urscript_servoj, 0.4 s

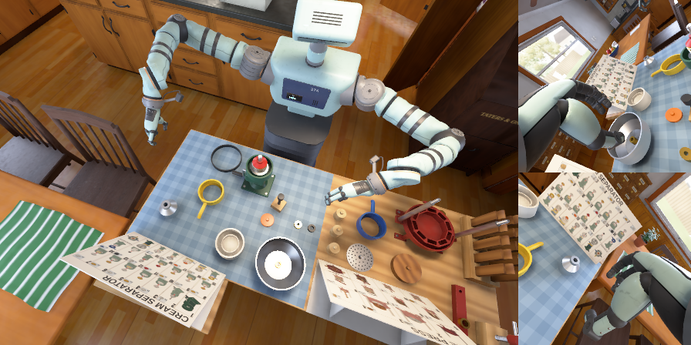R joints 103 110 -86 107 112 -65 41, 502 -442 279, 0 0 -100, 100 0 0, 38, tips 13 5 96, 12 74 97, 5 37 62. L joints 68 82 -38 108 124 -55 1, 538 199 300, 20 -28 -94, -55 76 -34, 39, tips 12 -14 104, 21 -65 105, 6 -65 105. Torso joints 189. Base. Camera 870 41 970, -45 -13 -88, -33 94 3
servoj([1.8007, 1.9200, -1.5081, 1.8729, 1.9553, -1.1427, 0.7116]) # right
rq_move(135) # right
set_thumb([0.013, 0.005, 0.096]) # right
set_index([0.012, 0.074, 0.097]) # right
set_middle([0.005, 0.037, 0.062]) # right
servoj([1.1904, 1.4353, -0.6652, 1.8934, 2.1559, -0.9658, 0.0157]) # left
rq_move(133) # left
set_thumb([0.012, -0.014, 0.104]) # left
set_index([0.021, -0.065, 0.105]) # left
set_middle([0.006, -0.065, 0.105]) # left
set_torso([0.189])
set_base([0.000, 0.000, 0.0000])

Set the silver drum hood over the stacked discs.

rq_move(69) # right
set_thumb([0.015, -0.007, 0.103]) # right
set_index([0.017, 0.085, 0.105]) # right
set_middle([0.004, 0.060, 0.098]) # right
rq_move(131) # left
set_thumb([0.013, -0.014, 0.104]) # left
